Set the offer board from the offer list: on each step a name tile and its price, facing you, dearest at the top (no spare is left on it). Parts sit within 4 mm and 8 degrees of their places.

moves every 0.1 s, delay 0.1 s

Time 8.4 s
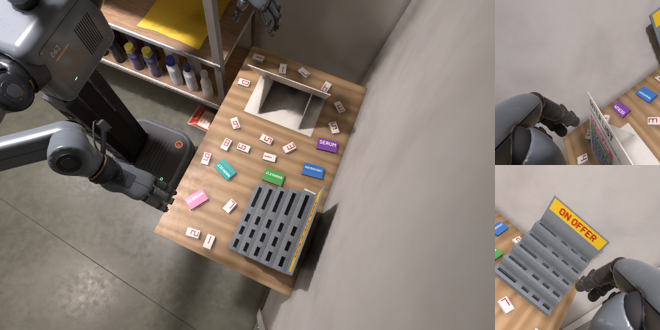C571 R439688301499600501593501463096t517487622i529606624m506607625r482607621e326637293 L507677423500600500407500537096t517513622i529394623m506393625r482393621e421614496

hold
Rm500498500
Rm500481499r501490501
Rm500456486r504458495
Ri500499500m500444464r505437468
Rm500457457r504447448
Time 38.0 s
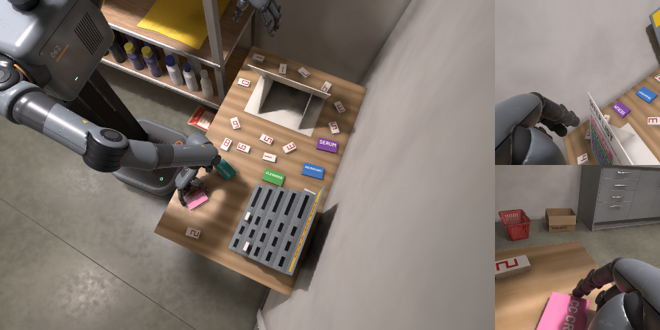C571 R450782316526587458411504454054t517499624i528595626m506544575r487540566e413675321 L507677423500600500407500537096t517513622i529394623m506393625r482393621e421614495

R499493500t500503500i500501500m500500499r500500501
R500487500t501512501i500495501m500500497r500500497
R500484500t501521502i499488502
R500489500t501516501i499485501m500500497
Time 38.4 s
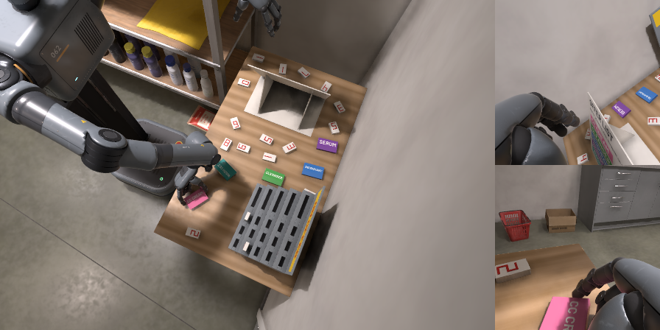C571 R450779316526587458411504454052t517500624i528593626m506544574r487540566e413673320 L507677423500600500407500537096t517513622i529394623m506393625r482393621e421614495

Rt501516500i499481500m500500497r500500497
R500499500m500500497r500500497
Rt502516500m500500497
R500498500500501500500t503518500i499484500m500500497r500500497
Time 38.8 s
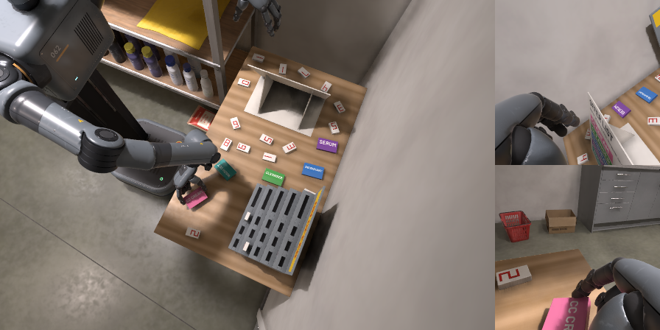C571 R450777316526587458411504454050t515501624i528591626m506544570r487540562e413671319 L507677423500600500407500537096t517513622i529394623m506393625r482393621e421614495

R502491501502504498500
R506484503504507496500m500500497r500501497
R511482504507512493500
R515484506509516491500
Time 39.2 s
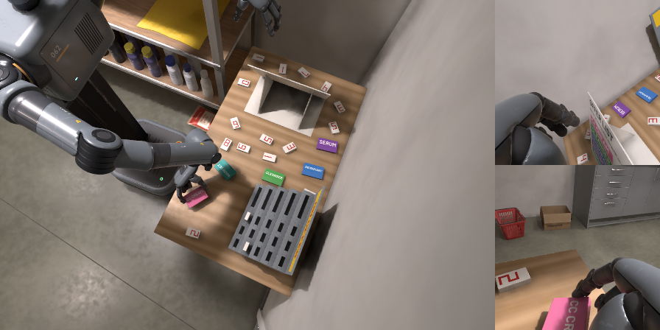C571 R451773317526587459409508459049t516502624i528592626m506544567r487541559e412668318 L507677423500600500407500537096t517513622i529394623m506393625r482393621e421614495

R520486506510519489500m500501498r500501498
R523489507512521488500
R525490507513522487500
R526490506514523486500
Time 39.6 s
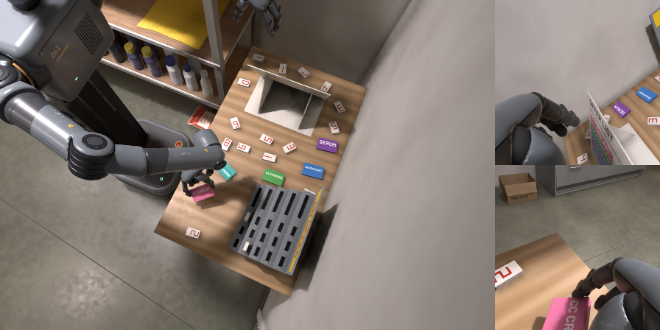C571 R460767320529589465404527488050t516502624i528592626m506545564r487542557e409667314 L507677423500600500407500537096t517513622i529394623m506393625r482393621e421614495

R525490505514523486500
R525489504515523486500
R525490503516522486500
R525490502516522487500
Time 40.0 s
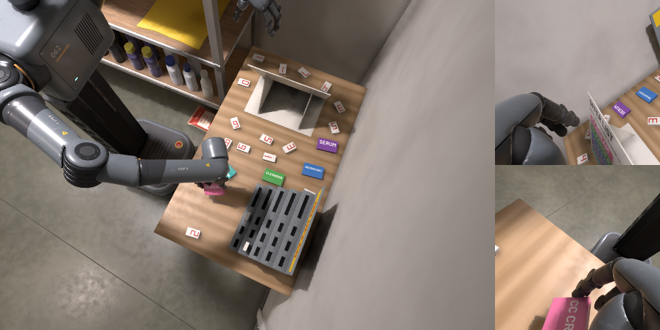C571 R471763323536589472414544527050t516502624i528592626m506545564r486542556e406668309 L507677423500600500407500537096t517513622i529394623m506393625r482393621e421614496

R524490500516523488500
R524490499517523489500
R525490497516523490500
R525491496516524491500
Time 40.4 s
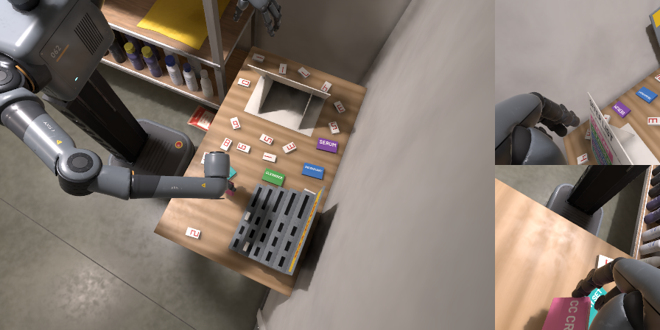C571 R482759323543588479438546564050t516502624i528592626m506545564r486542556e401672305 L507677423500600500407500537096t517513622i529394623m506393625r482393621e421614496

R525493495516525491500
R524495494515525492500t503517500m500500499r500501500
R525496493514525492500
R526497492514525491500
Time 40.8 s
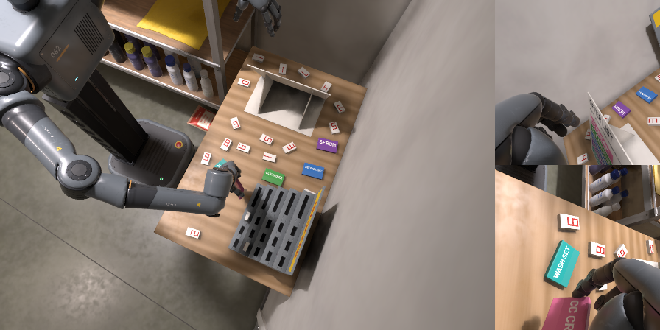C571 R493755321547587482473533590050t516502624i528592626m506545564r486542556e399678304 L507677423500600500407500537096t517513622i529394623m506393625r482393621e421614496

R525498491513525490500
R525499491512525490500
R523500491511523490500
R521501492510520490500
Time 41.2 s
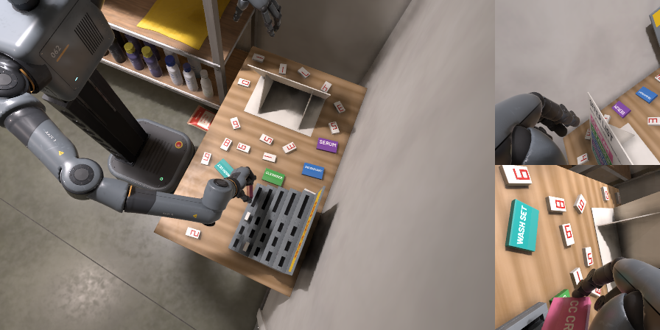C571 R504754317551584480512516598050t517502624i528592626m506545563r486543556e398684305 L507677423500600500407500537096t517513622i529394623m506393625r482393621e421614495

R519502494509517490500
R517504494508515490500
R514505495506512492500
R512506496505510493500
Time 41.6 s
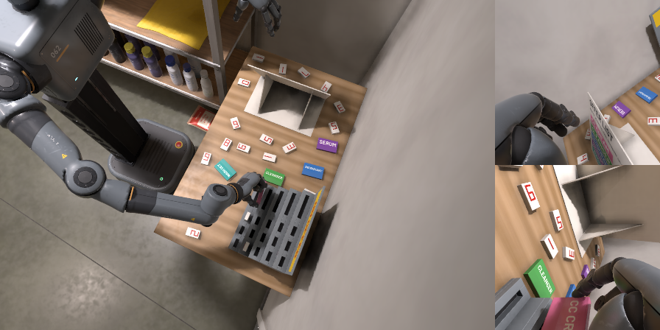C571 R513755313556580478539499592050t517502624i528592626m506545563r486543556e396691306 L507677423500600500407500537096t517513622i529394623m506393625r482393621e421614495

R510507497503507495500
R507509498502504497500
R504505499501502498500
R501502500
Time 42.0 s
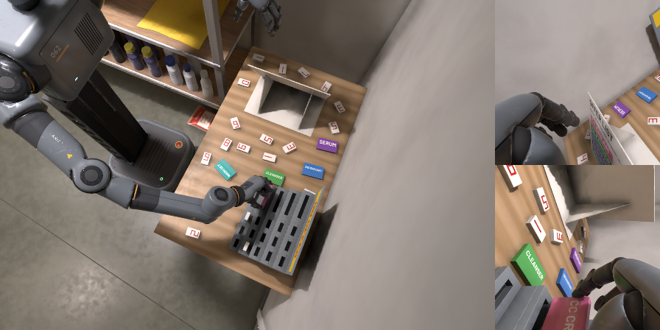C571 R518758311559577476549490587050t517502624i528592626m506545563r486543556e397696311 L507677423500600500407500537096t517513622i529394623m506393625r482393621e421614495

hold
hold
R499503500499499499500
R499506500498498498500
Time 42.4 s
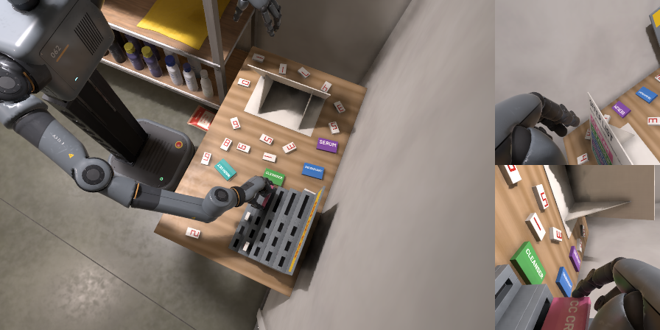C571 R518758311560576475549490587050t517502624i528592626m506545563r486543556e397697311 L507677423500600500407500537096t517513622i529394623m506393625r482393621e421614495

R500506501
R500503501
R500503500
R500504500
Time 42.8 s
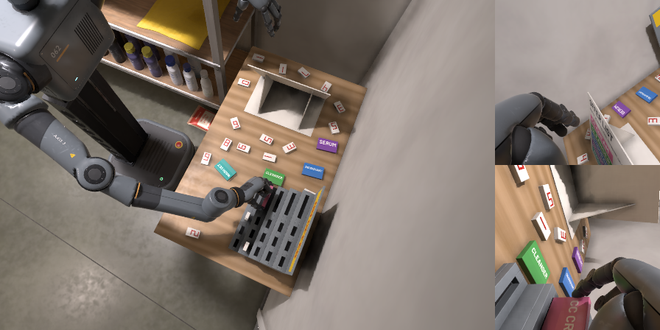C571 R518760311561575475547490588050t517502624i528592626m506545563r486543556e397699313 L507677423500600500407500537096t517513622i529394623m506393625r482393621e421614495

R500503500
hold
hold
hold
R499502500
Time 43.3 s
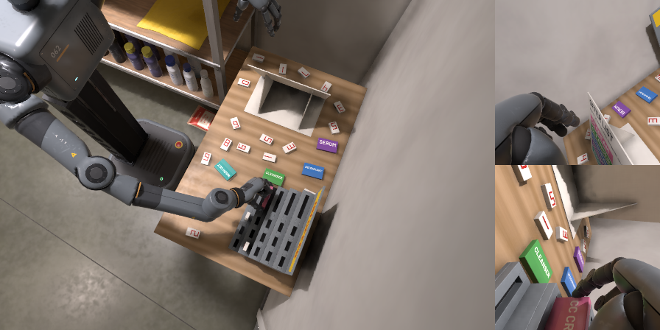C571 R518761311561575475547490588050t517502624i528592626m506545563r486543556e398699314 L507677423500600500407500537096t517513622i529394623m506393625r482393621e421614495

R499503500
R500504500
R500504500t502513501i499487501
R500502501t501504500i500496500
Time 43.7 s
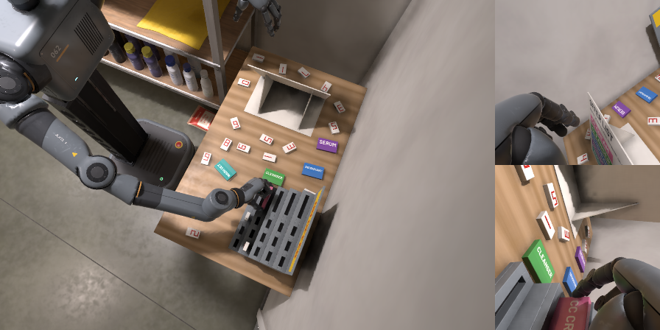C571 R518763311561575475547490588050t517502624i528592626m506545563r486543556e398700314 L507677423500600500407500537096t517513622i529394623m506393625r482393621e421614495

R500499501t500499500i500501500
R500497501t500499500i500501500
R499496501t500499500i500502500
R495493503t500498500i500502500
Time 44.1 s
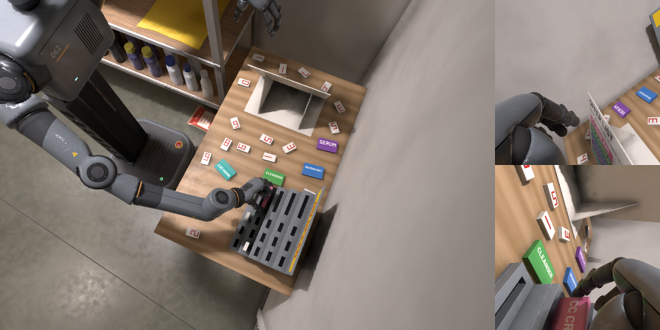C571 R518763312561575475547490588053t517500624i528594625m506545563r486543556e398700315 L507677423500600500407500537096t517513622i529394623m506393625r482393621e421614495

R490491508500500499500t500497500i500503500
R487495519500501495500i500502500
R487501530500501491500t500503500i500498500m500499512r500497510
R487505542500501490500t500510500i499492500
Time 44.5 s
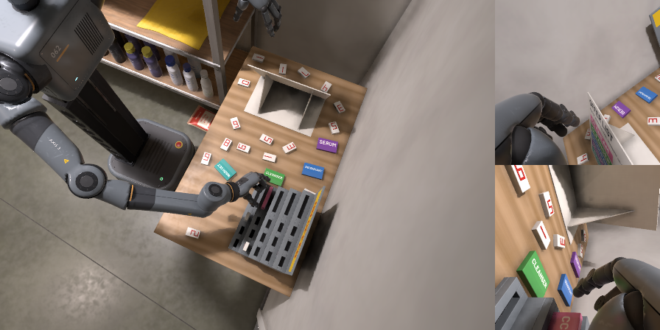C571 R514760317564572474548488587058t517497624i528597625m506545563r486543557e392700308 L507677423500600500407500537096t517513622i529394623m506393625r482393621e421614495

R488506551500502490500t500511500i499490500
R488507558501503491500t500511500i499491500r500500503
R486508563502502494500t500511500i499491500
R486506563504502498500t500510500i499490500
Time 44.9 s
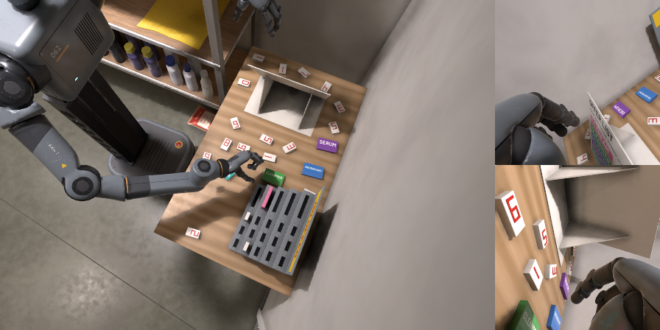C571 R509763340572563473549481585039t517509624i527586626m506544575r487540566e383710309 L507677423500600500407500537096t517513622i529394623m506393625r482393621e421614495

R486505563505502502500t500502500i499491500
R486504563506501505500t500501500i499496500
R486504562507501508500i500497500
R486504562508501511500t500502500
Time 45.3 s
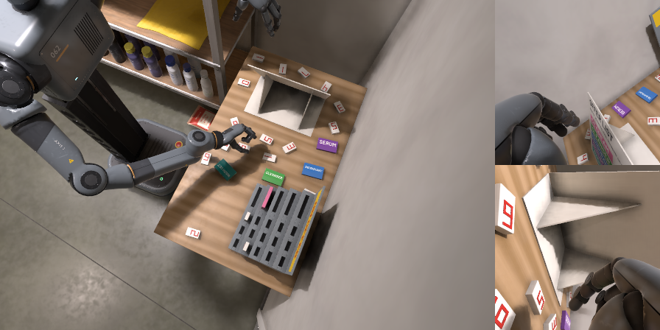C571 R503765367569568476552476582029t517515624i526577626m506544575r487540566e386710312 L507677423500600500407500537096t517513622i529394623m506393625r482393621e421614495

R487504561508500512500t500499500i500497499
R488504561507499513500t500502500i500499500
R488503562506499512500
R489503563504498511500i500501500
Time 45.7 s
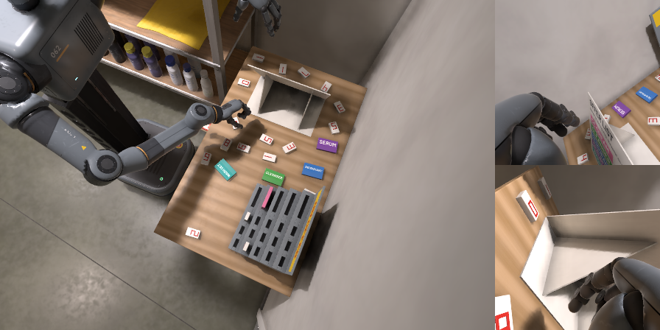C571 R497767394556582485556477580027t517516624i526575625m506544575r487540566e398704319 L507677423500600501407500537096t517513622i529394623m506393625r482393621e421614495

R491504562503497510500
R493504560502496508500
R493504556500496507500e519491541
R495503550499496505500e517489541
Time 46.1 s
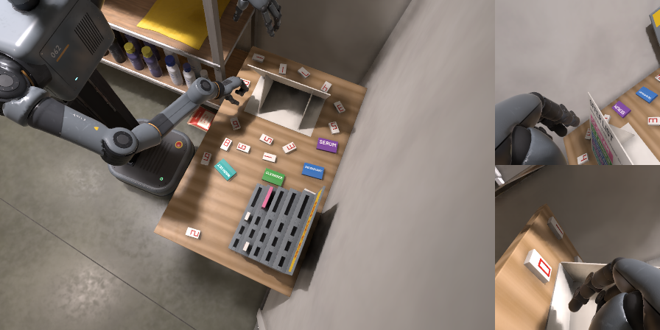C571 R493770420545589490555482581026t517517624i526575625m506544575r487540566e409701334 L507677423500600500407500537096t517513622i529394623m506393625r482393621e421614495

R496503544498496504500e513491539
R497503537498496503500
R498503531498496502500
R499504523498497502500
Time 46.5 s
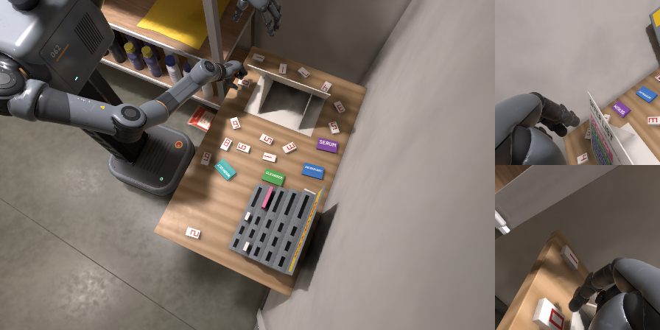C571 R492771438540591489551487585026t517517624i526575625m506544575r487540566e414698351 L507677423500600500407500537096t517513622i529394623m506393625r482393621e421614495

R500504516499498501500
R500502509
R500501503500499500500
hold
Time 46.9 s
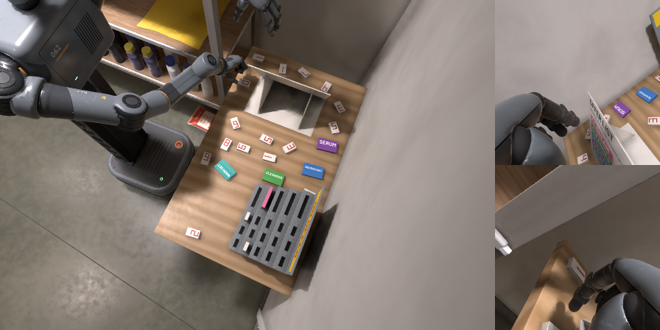C571 R491773444539591489549489587026t517517624i526575625m506544575r487540566e415697359 L507677423500600500407500537096t517513622i529394623m506393625r482393621e421614495

hold
R501508498
R503516497
R504517497
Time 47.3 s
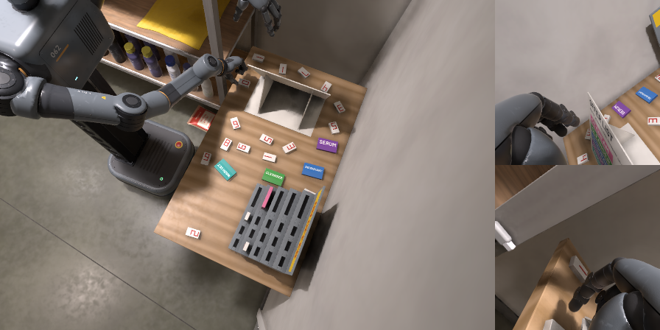C571 R492775443539591489549490587026t517517624i526575625m506544575r487540566e414698360 L507677423500600500407500537096t517513622i529394623m506393625r482393621e421614495

R503515499
R501510499
R500506500t500503500i500497500
Rt500509500i499491500
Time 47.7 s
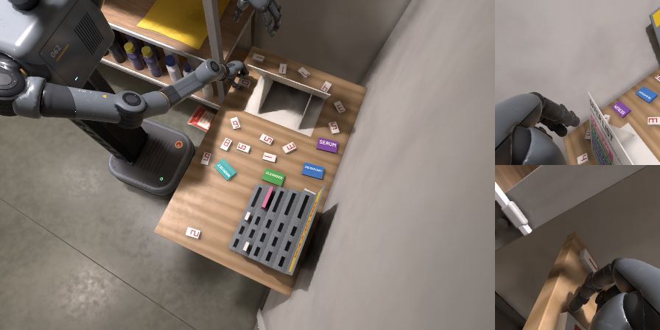C571 R493781443539591489548490587026t516517624i526575625m506544575r487540566e412702363 L507677423500600500407500537096t517513622i529394623m506393625r482393621e421614495

R501503499t501503500i500496500
Rt502508499i500494499m500500499r500500499
R501502500t502514497i499489497m500500497r500500497
R501499500t503521495i499482495
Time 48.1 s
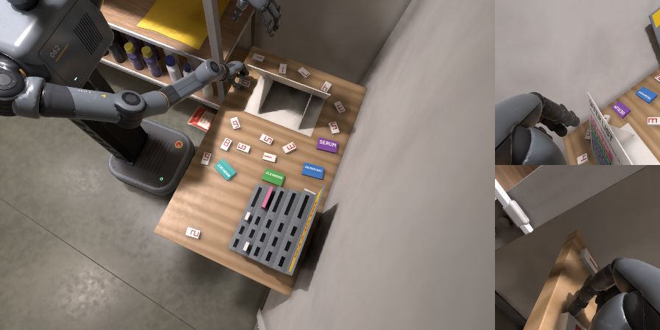C571 R493781443539591489549490587018t516522624i525568625m506544574r487540566e412702364 L507677423500600500407500537096t517513622i529394623m506393625r482393621e421614495

R501494500m500500497r500500497
R501487500t502514497i499487496m500500497r500500497
R500484500t502507499i499492498m500500497
R499489500t503506499i500494498m500500497r500500497
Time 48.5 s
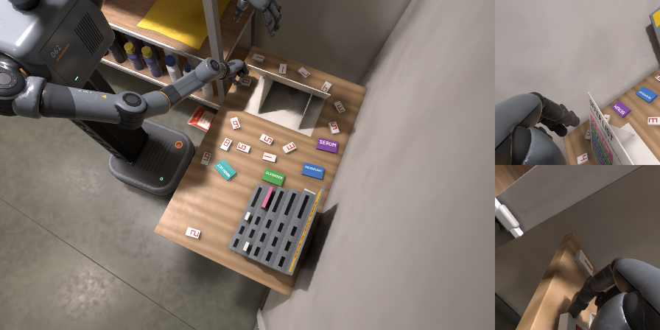C571 R493777443539591489548490587012t515526623i525566624m506544570r487540562e413700362 L507677423500600500407500537096t517513622i529394623m506393625r482393621e421614495

Rm500500497r500500497
Rm500500497
Rt501507499m500500497r500501498
R499499498
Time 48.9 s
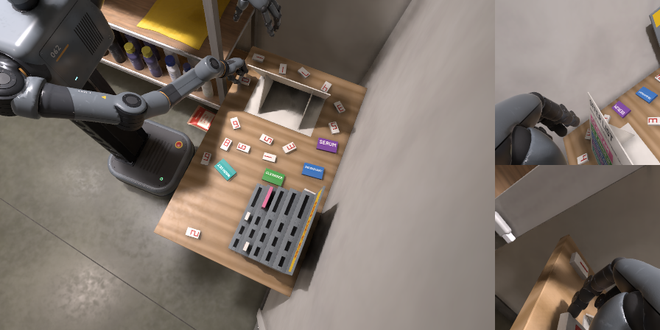C571 R493776443539591489549490587013t516525623i525566624m506544567r487540559e414699361 L507677423500600500407500537096t517513622i529394623m506393625r482393621e421614495

R497494492497500499500m500500497r500501498e504491489
R493489483494500497500e507488479
R489488472493499496500i499493498m500501498r500501499e505488466
R486490462494497496500e502489457
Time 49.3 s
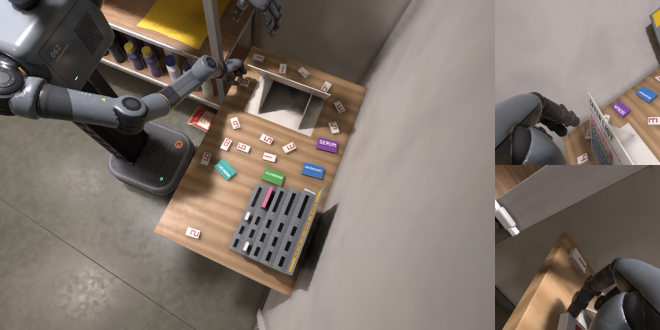C571 R491773438542589484548493587013t516525623i525566624m506544564r487541557e415696356 L507677423500600500407500537096t517513622i529394623m506393625r482393621e421614495

R483491453495494497500t501510498i499491498r500501500e498487448
R481492446497493498500t502512497i499489497e492485442
R480493443499492499500t502513497i499488497e486484441
R479494442500490499500t503515496i499486495e480483442
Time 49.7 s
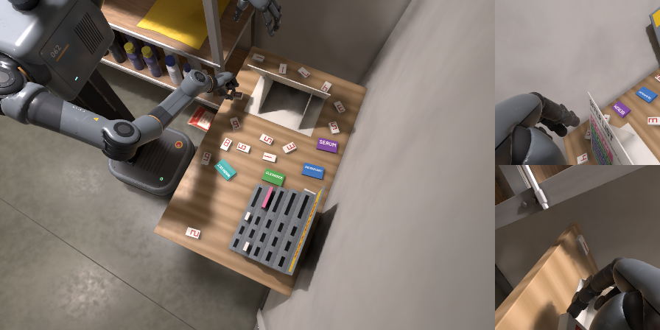C571 R484769417548586483540496591013t515526623i525566624m506545563r486543557e414691334 L507677423500600500407500537096t517513622i529394623m506393625r482393621e421614496

R478495441501489500500t503516496i499484495
R478496440501489501500
R478498440502488501500
R478499440503487501500
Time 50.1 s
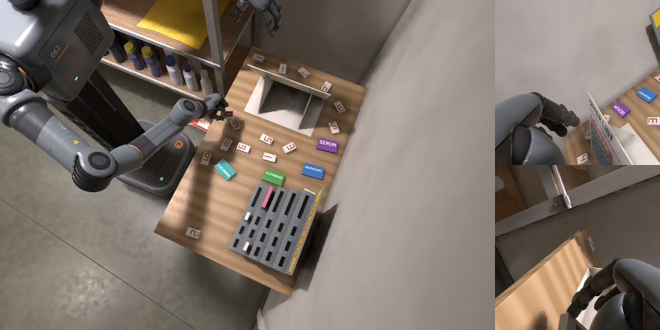C571 R475766393550586492525494597013t515526623i525566624m506545563r486543557e403684311 L507677423500600500407500537096t517513622i529394623m506393625r482393621e421614495

R477500440503487502500
R477501441502487502500
R477503441502487502500
R477504442502487503500
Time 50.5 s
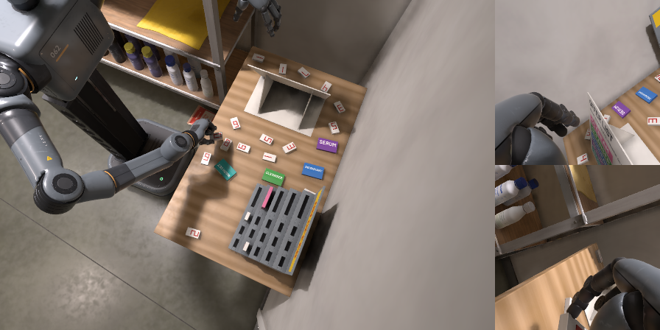C571 R465766368549587505507491599013t515526623i525566624m506545563r486543557e388677295 L507677423500600500407500537096t517513622i529394623m506393625r482393621e421614495

R477505444502487503500
R478507447501488503500
R478510452501489504500
R481511458501490504500
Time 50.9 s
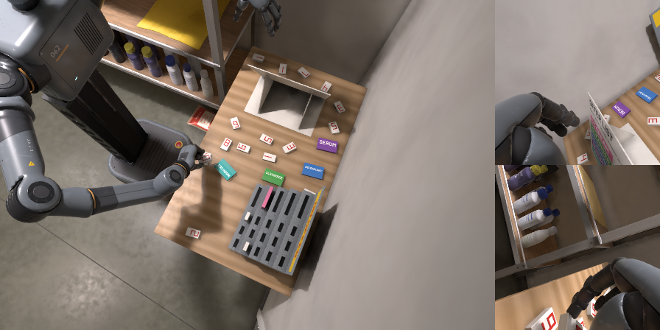C571 R455768346545588515489488599013t515526623i525566624m506545563r486543557e378672289 L507677423500600500407500537096t517513622i529394623m506393625r482393621e421614495

R483515465500491504500
R486518473500493504500
R491520484500496504500
R495519491499498502500t504511498i499490497
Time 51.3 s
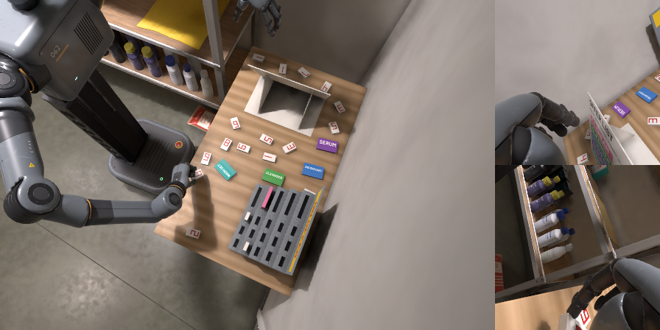C571 R448775332538590521479486597013t515526623i525566624m506545563r486543557e376673289 L507677423500600500407500537096t517513622i529394623m506393625r482393621e421614495

R498516497499499501500t504506499i500494499
R499511499
R499506500t502506499
R500502500
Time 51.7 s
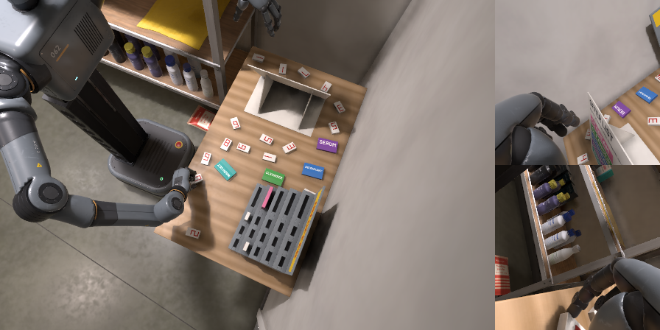C571 R447781331536591521477487596014t517526623i525567625m506545563r486543557e378677290 L507677423500600500407500537096t517513622i529394623m506393625r482393621e421614495

hold
Rt501508498i499491497
Rt501507499i499492498
Rt501502500i500498500
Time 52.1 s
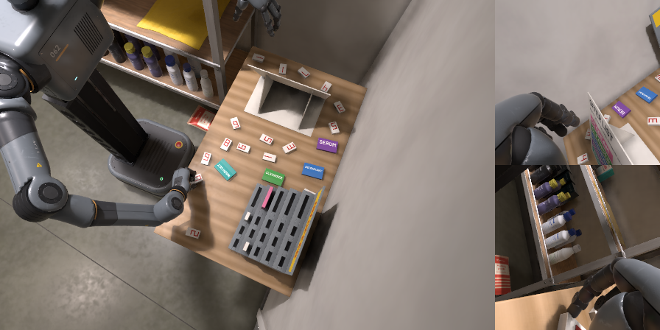C571 R447781331536591521478487597013t516526623i525566625m506545563r486543557e378677290 L507677423500600500407500537096t517513622i529394623m506393625r482393621e421614495

R500500499t500499500i500501500
R500499499i500502500
Rt500498500i500502500
R500498500t501497500i500502500
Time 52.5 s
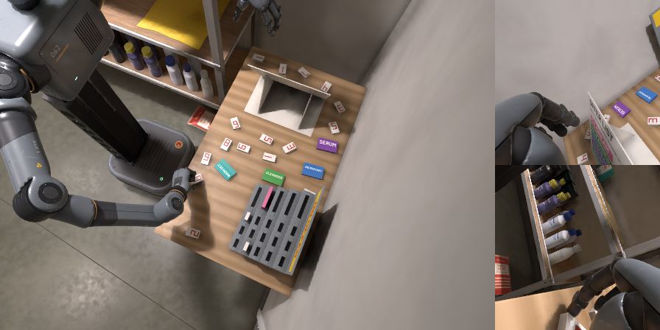C571 R447781331536591521478487597016t516524623i525569625m506545563r486543557e378677290 L507677423500600500407500537096t517513622i529394623m506393625r482393621e421614495

R500496500t501495500i501504500m500500502r500499501
R499490500500499500500m500499506r500499505
R497485499500497499500i500503500m500500506r500499505
R495481498499492498500m500500506r500499505
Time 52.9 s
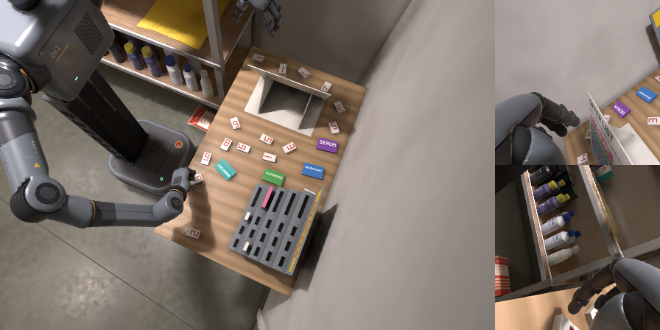C571 R447778331536591521477487596022t517520623i526572625m506544567r487541560e378676290 L507677423500600500407500537096t517513622i529394623m506393625r482393621e421614495

R493479498499486496500i500501500m500500506r500499505
R492479496499480495500r500499505
R491481494500476494500t500498500i500502500m500499504
R491483492500472494500e510488504
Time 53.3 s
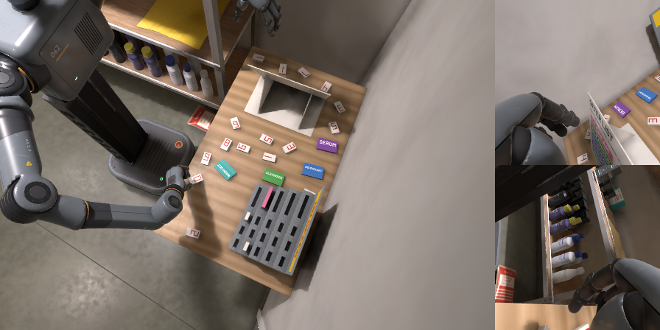C571 R444769329537589528454491588023t517519623i526574625m506544573r487540566e377670289 L507677423500600500407500537096t517513622i529394623m506393625r482393621e421614495

R490486492501469493500 Le500500500
R491488492501468492500
R491491491501468492500
R493492492502469492500
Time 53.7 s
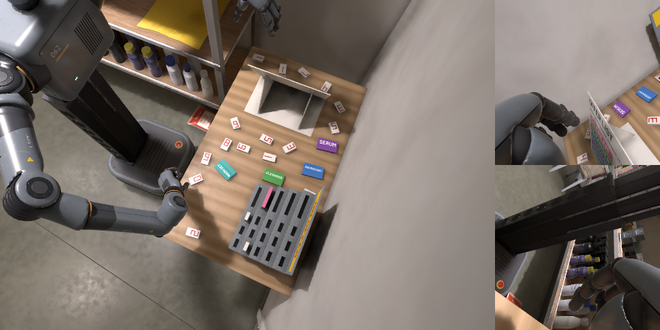C571 R439763326530584545420497560025t516518623i526575625m506543575r487540567e380667290 L507677423500600500407500537096t517513622i529394623m506393625r482393621e421614495

R492494494502468492500
R493495495501468491500e514493506
R494496496501468491500
R495497497501468491500
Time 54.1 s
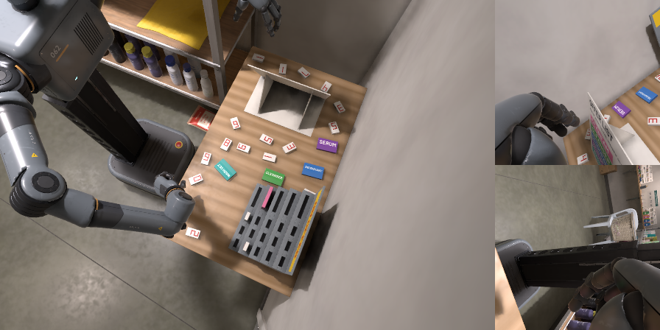C571 R436760324517580558402509517025t516518623i526575625m506543575r487540567e384665292 L507677423500600500407500537096t517513622i529394623m506393625r482393621e421614495

R495498498500468492500
R497498499498469492500
R498499499497469492500
R500500501496468494500
